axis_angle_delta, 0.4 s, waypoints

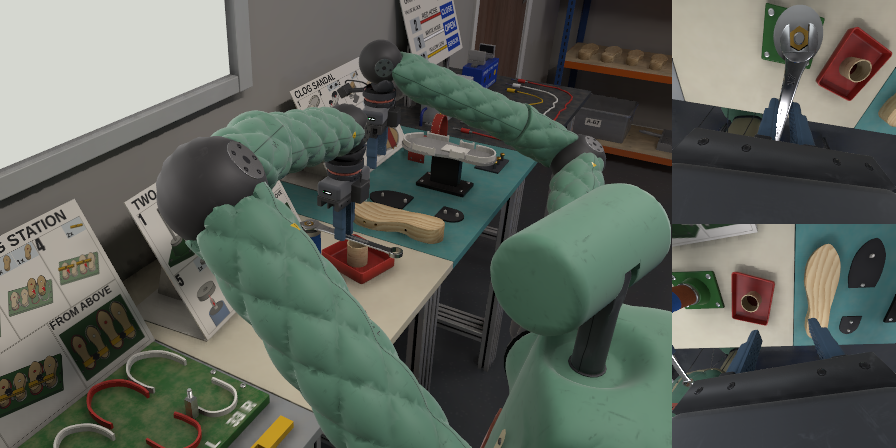R 497 -625 1077, 0 0 -100, 0 -100 0, 66. L 488 -375 1029, 0 0 -100, -23 -97 0, 17. Camera 144 668 1681, 28 -82 -50, -94 -33 1

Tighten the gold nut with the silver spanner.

right position: 0.0 0.0 0.0
left position: 1.4 2.9 0.1; rotation: 0.01 -0.01 -1.00 24.0; gripper: 0.9
